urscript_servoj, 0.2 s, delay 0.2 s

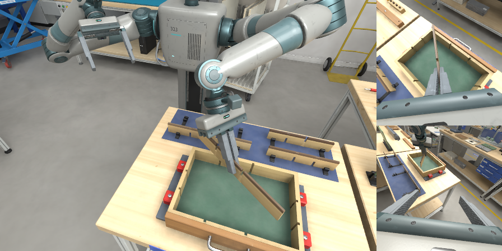R joints 69 50 -26 143 -94 89 35, 490 -154 1150, 54 58 -61, 74 -67 2, 128. L joints -57 146 53 99 -97 80 112, 705 327 1020, 34 41 -85, 78 -63 0, 5. Torso joints 644. Base. Camera 1070 304 1495, -70 -21 -68, -30 95 2
servoj([1.2102, 0.8653, -0.4524, 2.4873, -1.6411, 1.5500, 0.6124]) # right
rq_move(0) # right
servoj([-0.9990, 2.5514, 0.9170, 1.7340, -1.6916, 1.3892, 1.9478]) # left
rq_move(244) # left
set_torso([0.644])
set_base([0.000, 0.000, 0.0000])

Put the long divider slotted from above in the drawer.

servoj([1.2097, 0.8666, -0.4503, 2.4894, -1.6388, 1.5490, 0.6133]) # right
servoj([-1.1468, 2.5540, 1.1041, 1.5879, -1.7367, 1.5835, 2.0106]) # left
rq_move(254) # left
set_base([0.000, 0.000, -0.0003])
